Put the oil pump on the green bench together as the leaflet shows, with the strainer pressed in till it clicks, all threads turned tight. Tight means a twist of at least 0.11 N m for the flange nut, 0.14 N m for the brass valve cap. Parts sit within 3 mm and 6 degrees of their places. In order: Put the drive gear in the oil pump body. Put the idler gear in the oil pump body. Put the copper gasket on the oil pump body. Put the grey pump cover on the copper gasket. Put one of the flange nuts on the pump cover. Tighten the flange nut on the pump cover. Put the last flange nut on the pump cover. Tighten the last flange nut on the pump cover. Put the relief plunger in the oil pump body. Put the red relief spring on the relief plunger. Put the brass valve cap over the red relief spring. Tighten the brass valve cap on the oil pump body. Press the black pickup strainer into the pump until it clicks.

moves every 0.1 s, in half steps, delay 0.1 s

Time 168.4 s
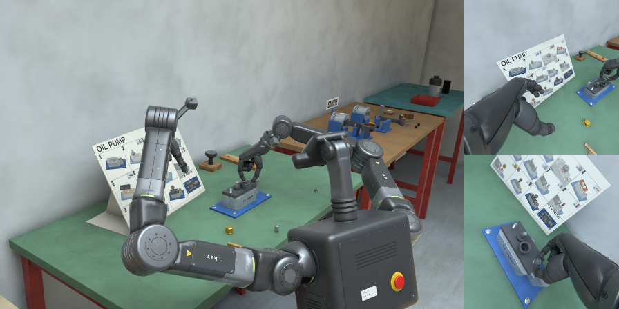C519 R523656638501600500400501505010t515529624i515565626m507543573r490540563l479539559e621626626 L467612551538587533566500425070t515496625i524411626m506411626r490460566l478461560e465626460

R503504500499408502500r500500502l500500501
R501500498500440503500m499500501r500500502
hold
Rm500500501
hold
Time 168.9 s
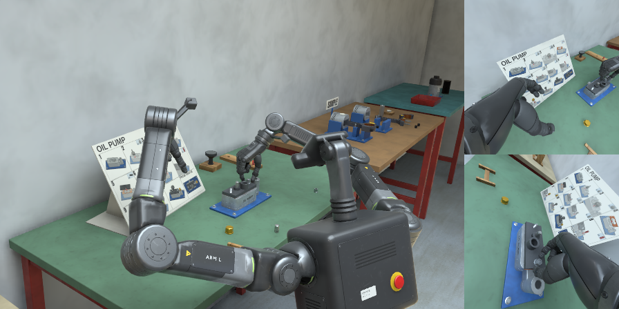C519 R523657638500600500411500454010t515529624i515565625m506543574r490540566l479539560e611633626 L466612551538587533566500425070t515496625i524411626m506411626r490460566l478461560e465626460

hold
hold
R503498500t500505500i501495500
R504498501
R504498501500502500500t500505500i500494500
Rt500504500i500495500
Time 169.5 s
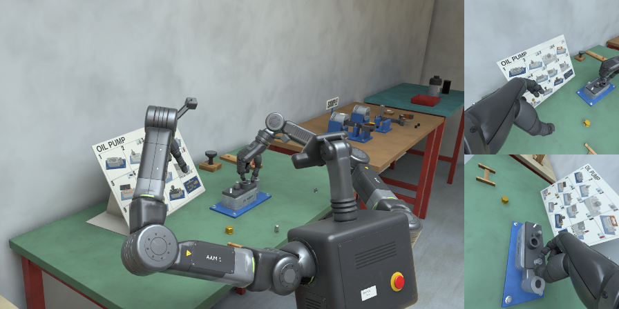C519 R523657638500600500411500455005t515532624i516562626m507543574r490540566l479539560e611633626 L466612551538587533566500425070t515496625i524411626m506411626r490460566l478461560e465626460

R504498498500504500500t500504500i500499500
R504498498500506500500t500502500
R504498501500510500500t500504499i501493498m500500499r500500499l500500499
R503498500500518500500t501508497i502488496m500500497r500500497l500500497
R503498500500546500500t501511496i502485495l501500497
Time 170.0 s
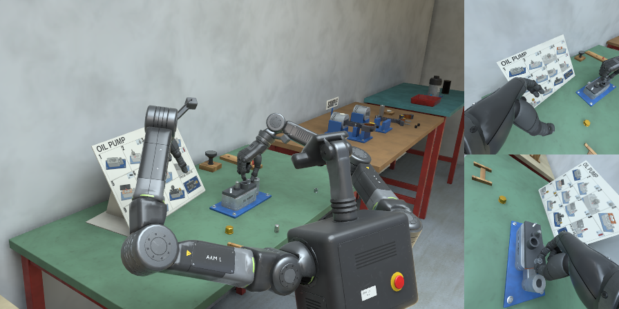C519 R523657639501600500409501459002t515535625i516561626m507544574r490540566l479539560e612633626 L467612551538587533566500425070t515496625i524411626m506411626r490460566l478461560e465626460

R503496500502576501500m500500497r500500497
R506496499502594501500t502512496m500500497r500500497l501501498e552452493
R506496499502598501500m500500497l501500498
R504496501500598500500m500500497r500500497l500500498
R503496500500598500500m500500497r500500497l500500498e489440470
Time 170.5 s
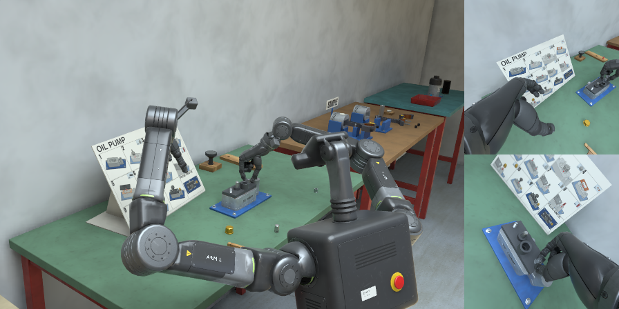C519 R523657638501600500403501522000t515536624i516559626m507544570r490540561l479540556e623625625 L467612551538587533566500425070t515496625i524411626m506411626r490460566l478461560e465626460

R503498500500598500500
R503496500502596501500m500500497r500501497l500501498e455444460
R503498500502598501500
R503496500500598500500m500500497l500501498
R503498500500598500500i502488496r499501499e416474455
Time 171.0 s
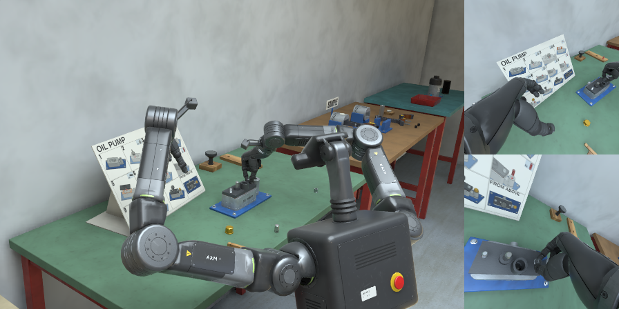C519 R523657638500600500454500589001t515535624i516558625m507544566r491541557l479540553e615610616 L466612551538587533566500425070t515496625i524411626m506411626r490460566l478461560e465627460

R503498500500590500500
R504496498501558498500m500501498r499502499l500501499
R503498500500524500500
R504496501500504500500
hold
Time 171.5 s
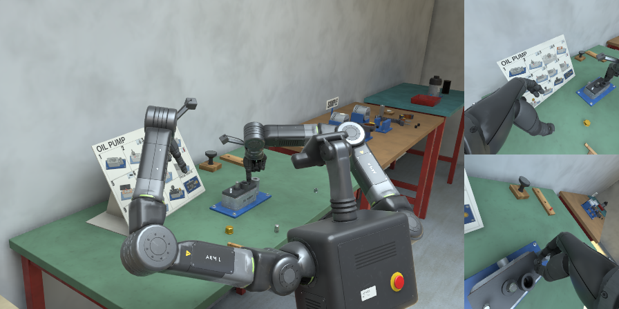C519 R523657638500600500514500599001t515534624i516557625m507545563r490542556l478542551e600607609 L466613551538587533566499425070t515496625i524411626m506411626r490460566l478461560e465626460

R503498500t502510497i501492497
R503498500500498500500t500503499i500497499
R503496500500496500500t500499500i500501500
R503496500500490500500t500499500i500501500
R503494500500478500500t500499500i500502500
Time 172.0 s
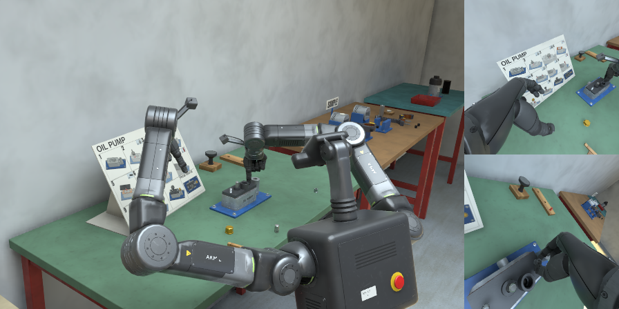C519 R523657638500600500513500599003t515533624i516558625m507545562r490543556l478542551e600607609 L467612551538587533566500425070t515496625i524411626m506411626r490460566l478461560e465626460

R503494500499448502500t500498500i500502500e545500520
R503492500499418502500t500495500i499505500m500500502r500499501l500499501
R503494500500404500500t500496500i499505500m500497504r500499502
R503496500500400500500t500498500m500500505r500498506l501498505e575538543
R501498498499398502500m500498505r500499504l501499503
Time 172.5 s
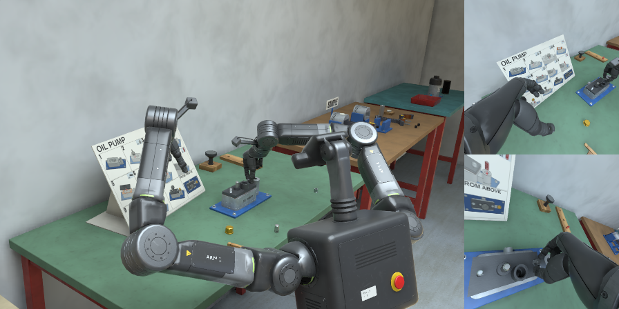C519 R523656639501600499461501592010t515528625i515563625m507544564r490542557l478541552e613609615 L467612551538587533566500425070t515496625i524411626m506411626r490460566l478461560e465626460

R501498498499398502500t500501500m499500507l501499506
R503498500499398502500m499500505r500500502e526562536
R503498500499400502500m499501504l500499504
R502500501499400502500m500500502r500500502l500500502
R500502500499398502500m500500502r500500502
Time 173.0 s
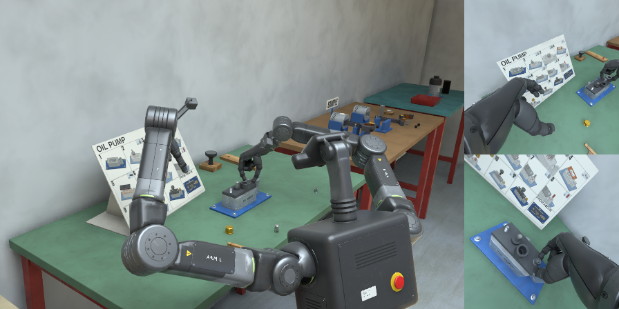C519 R523656638501600500404501527010t515529625i515565625m506543572r490541562l479539558e623623625 L466612551538587533566500425070t515496625i524411626m506411626r490460566l478461560e465627460

R501504498499398502500r500500502e438544505
R501504498500406503500r500500502
R502500497500440503500r500500502
R504500498500474500500
hold
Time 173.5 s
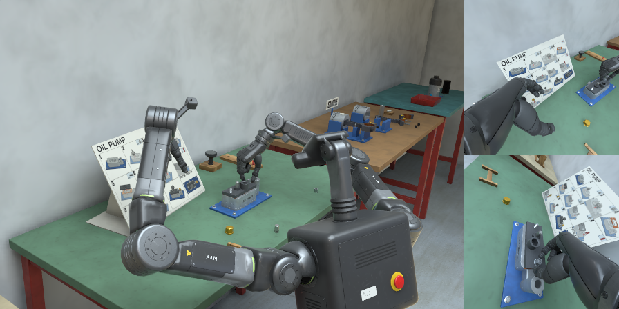C519 R523657638500600500414500450010t515529625i515565625m506543574r490540565l478539559e610634626 L466612551538587533566500425070t515496625i524411626m506411626r490460566l478461560e465626460

hold
hold
hold
R502498501502504501500t500506500i500495500
hold
R503496500500504500500t500506500i500495500
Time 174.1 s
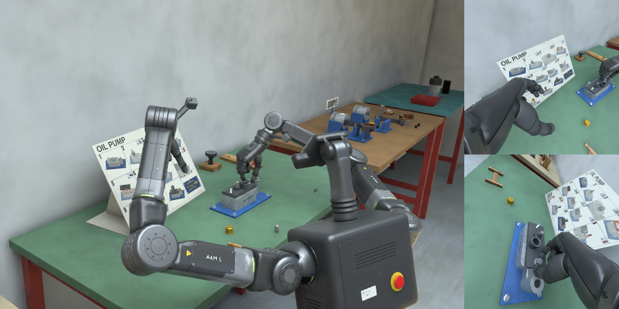C519 R523657639500600500414500448009t515530625i515564626m506543574r490540566l478539559e609633626 L466612551538587533566500425070t515496625i524411626m506411626r490460566l478461560e465626460

R503496500500504500500t500505500i501494500
Rt500505500i500499500
R504498498500504500500t501503499i501496499
R504498498500508500500t501507497i501492497m500500499r500500498l501500499
R503498500500518500500t501511495i502487495m500500497r500500497l501500497
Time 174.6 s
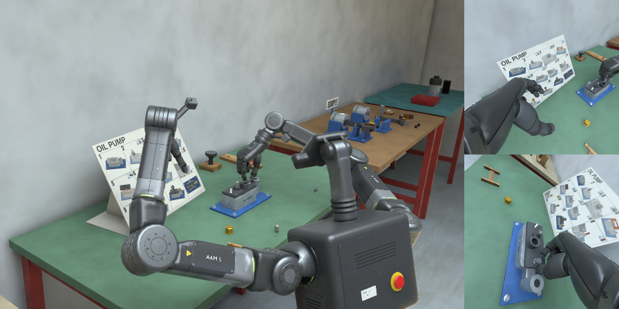C519 R523657639500600500413500451001t515536625i516561626m506543574r490540566l478539559e610633626 L467612551538587533566500425070t515496625i524411626m506411626r490460566l478461560e465626460

R503498500500550500500t501512496i502487495
R503498500500582500500m500500497r500500497e559472503
R506496499502598501500t502513496m500500497r500500497l500500498
R506496499502598501500m500500497l500500498
R503496500499600502500i502488496m500500497r500500497l500501498e519434474
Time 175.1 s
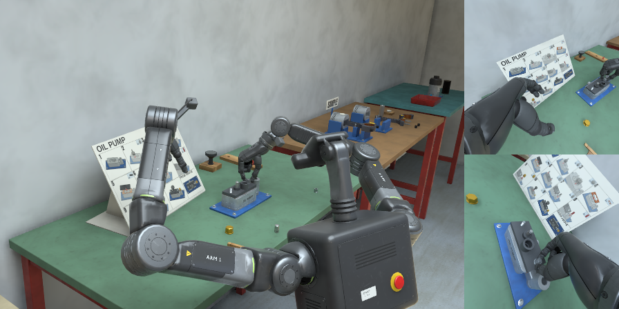C519 R523657639501600500400501501000t514536624i516559625m506544570r490540562l479540556e621628626 L467612551538587533566500425070t515496625i524411626m506411626r490460566l478461560e465626460

R503498500499600502500
R503498500502600501500m500500497r500501497l500501498
R503498500500602500500
R503498500500602500500e433452457
R502498501500600500500m500500497r500501498l500501498
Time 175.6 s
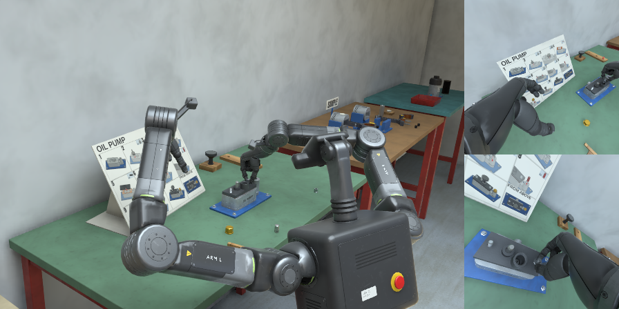C519 R523657638501600500438501579000t514536624i516559625m506544566r490541558l478541553e618612618 L467612551538587533566500425070t515496625i524411626m506411626r490460566l478461560e465626460

R502498501500602500500e412474452
R503498500500596500500
R503498500501562498500t504514496i501490497m500501499r499501499
R503498500
hold
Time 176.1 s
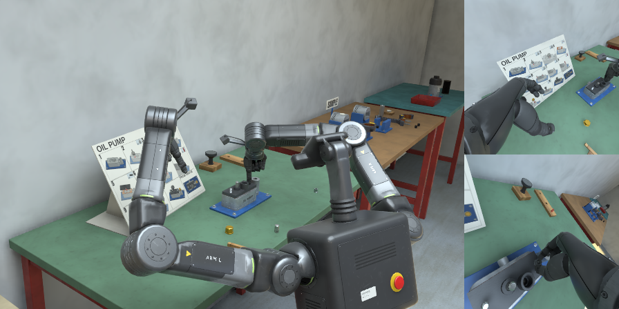C519 R523657638500600500513500599001t513535624i516557625m506544563r490542556l478542551e600607608 L466613551538587533566500425070t515496625i524411626m506411626r490460566l478461560e465626460

hold
Rt503511497i501493498
R502498501499496502500t501504499i501498499
R503496500499490502500t500499500i500501500
R503494500497478500500t500499500i500501500
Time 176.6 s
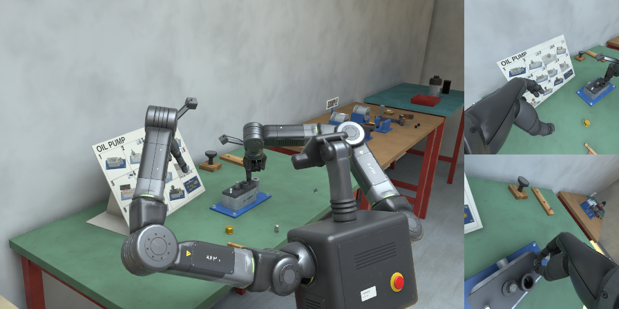C519 R523657638501600500514500599002t514534625i516558625m506545563r489542556l478542551e600606608 L467612551538587533566500425070t515496625i524411626m506411626r490460566l478461560e465626460

R503494500498448499500t500499500i499502500e540500519
R503494500500420500500t500498500i499503500
R503494500499404502500t500495500i499505500m500499502r500499502l500499501
R503498500499400502500t501496499m500501504r501497503l500500503e572538547
R501500498499400502500t501498499i500503500m500499506r500499506l500499504
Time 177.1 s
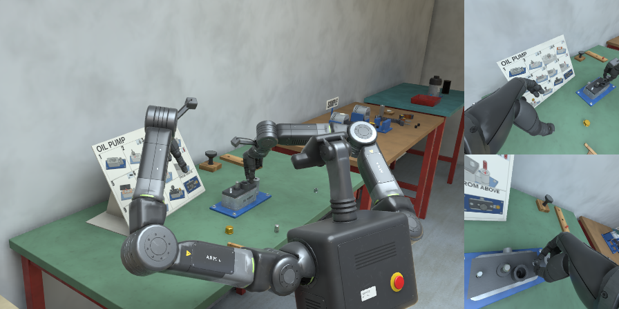C519 R523656639501600500463500593008t514530625i515561625m506545563r490542556l478542551e613609615 L467612551538587533566500425070t515496625i524411626m506411626r490460566l478461560e465626460

R500496497499400502500i500502500m500500503r500499504l501497504
R501498498499398502500m500498505r500500503l501498505e529564538
R503498500499400502500m500499504r500500502
R503500500499400502500m500499504r500500502
R502502501499400502500r500500502l500500502
